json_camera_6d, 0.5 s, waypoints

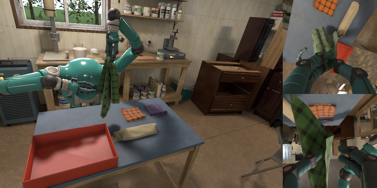R -303 -31 962, 78 13 61, -50 -45 74, 33, tips 0 -25 145, 12 25 146, -12 25 146. L -172 -206 901, -9 98 19, 73 20 -65, 0, tips 0 4 145, 12 -2 147, -12 -2 147. Base. Camera 689, 11 -88 -46
{"right": {"position": [-0.303, -0.031, 0.962], "rotation": [-0.371, 0.885, 0.283, -0.501, -0.447, 0.741], "gripper": 0.033, "thumb": [0.000, -0.025, 0.145], "index": [0.012, 0.025, 0.146], "middle": [-0.012, 0.025, 0.146]}, "left": {"position": [-0.172, -0.206, 0.901], "rotation": [0.673, -0.080, 0.735, 0.734, 0.197, -0.651], "gripper": 0.000, "thumb": [0.000, 0.004, 0.145], "index": [0.012, -0.002, 0.147], "middle": [-0.012, -0.002, 0.147]}, "base": [0.000, 0.000, 0.000]}

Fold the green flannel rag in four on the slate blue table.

{"right": {"position": [-0.279, -0.023, 0.973], "rotation": [-0.361, 0.893, 0.269, -0.552, -0.437, 0.710], "gripper": 0.033, "thumb": [0.000, -0.026, 0.145], "index": [0.012, 0.025, 0.147], "middle": [-0.012, 0.025, 0.147]}, "left": {"position": [-0.172, -0.206, 0.901], "rotation": [0.673, -0.080, 0.735, 0.734, 0.196, -0.650], "gripper": 0.000, "thumb": [0.000, -0.017, 0.132], "index": [0.012, 0.017, 0.136], "middle": [-0.012, 0.017, 0.136]}, "base": [0.000, 0.000, 0.000]}
